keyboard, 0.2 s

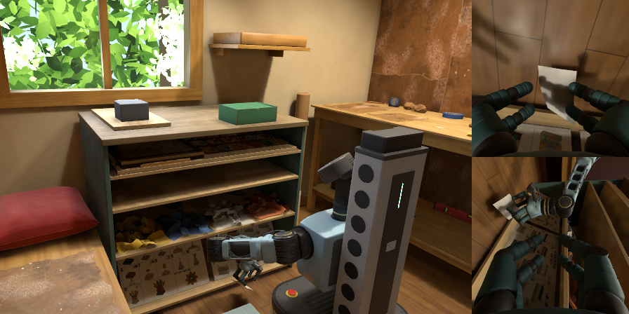R 319 874 1501, -99 14 -1, -14 -99 0, 21, tips 19 -18 131, 19 19 131, -19 19 131, -19 -19 131. L 94 1071 1446, 0 100 0, -76 0 -65, 45, tips 19 31 115, 19 -30 114, -19 -30 114, -19 30 114. Base. Camera 1180, 1 29 96, 100 -4 0

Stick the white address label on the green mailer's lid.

L> d2 r9 w1 e3 x1
